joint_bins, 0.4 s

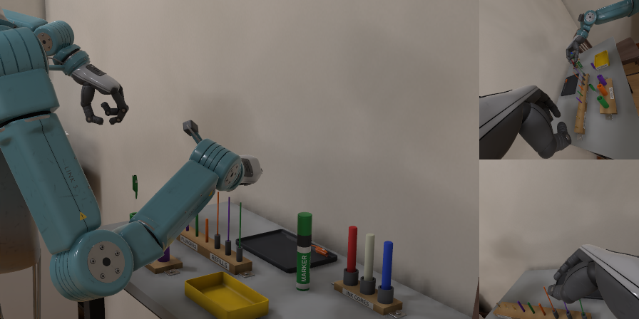R joints 13 24 -10 114 53 -53 43, 498 -120 954, 10 84 -53, 99 -10 3, 5, tips 15 33 125, 16 61 125, 6 43 74. L joints 116 75 -119 131 79 -37 12, 413 217 1009, 7 -8 -99, -67 74 -10, 5, tips 18 -32 106, 18 -61 108, 6 -44 75. Torso joints 323. Base. Camera -284 -1341 1384, 54 80 -26, 83 -55 1

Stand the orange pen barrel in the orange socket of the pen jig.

180 132 103 80 111 114 100 11 128 128 128 128 128 128 128 128 128 128 128 128 128 128 128 128 15 128 128 128 128 128 128 128 128 128 128 128 128 128
